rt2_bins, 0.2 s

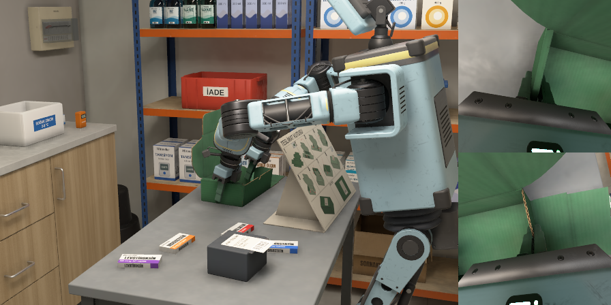R 527 -135 37, 38 0 -92, 0 -100 0, 2. L 529 94 23, 29 0 -96, -3 -100 0, 14. Base. Camera -324 1773 641, 43 -87 -24, -90 -44 -1

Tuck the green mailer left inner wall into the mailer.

0 128 128 128 128 128 128 255 129 130 128 127 119 128 255 128 128 128
